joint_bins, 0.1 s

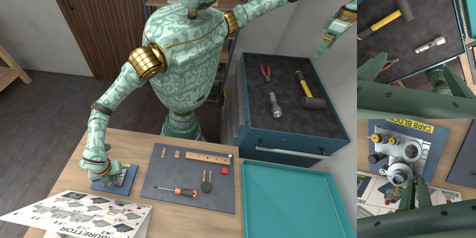R joints -28 37 51 111 102 -137 -126, 188 -572 122, -1 0 -100, 41 91 0, 8. L joints 138 54 -114 87 161 -130 77, 458 361 476, 0 0 -100, 0 -100 0, 110. Torso joints 394. Base. Camera 554 -514 867, -45 39 -80, 66 75 0

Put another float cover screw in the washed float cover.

129 127 127 127 126 129 126 0 128 128 128 128 128 128 128 255 128 128 128 128
